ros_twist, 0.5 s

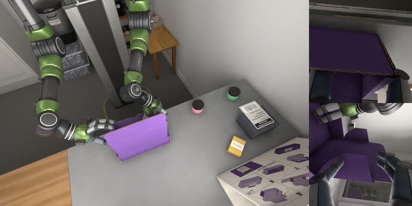R 540 -96 191, 36 93 -6, -16 12 98, 80, tips 0 -49 146, 12 48 147, -12 47 146. L 493 90 23, 33 -2 -94, 3 100 -1, 58, tips 0 38 146, 12 -36 147, -12 -38 147. Base. Camera 847 -5 753, -54 15 -83, 38 92 -8

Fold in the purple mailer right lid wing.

right_twist: {linear: {x: 0.050, y: 0.033, z: -0.007}, angular: {x: 0.03, y: -0.09, z: -0.09}}
right_gripper: {position: 0.078}
right_thumb: {thumb_x: 0.000, thumb_y: 0.003, thumb_z: 0.002}
right_index: {index_x: 0.000, index_y: 0.000, index_z: 0.000}
right_middle: {middle_x: 0.000, middle_y: 0.000, middle_z: 0.000}
left_twist: {linear: {x: 0.000, y: 0.000, z: 0.000}, angular: {x: 0.00, y: 0.00, z: 0.00}}
left_gripper: {position: 0.063}
left_thumb: {thumb_x: 0.000, thumb_y: 0.000, thumb_z: 0.000}
left_index: {index_x: 0.000, index_y: -0.002, index_z: 0.000}
left_middle: {middle_x: 0.000, middle_y: 0.000, middle_z: 0.000}
cmd_vel: {linear: {x: 0.000, y: 0.000}, angular: {z: 0.000}}
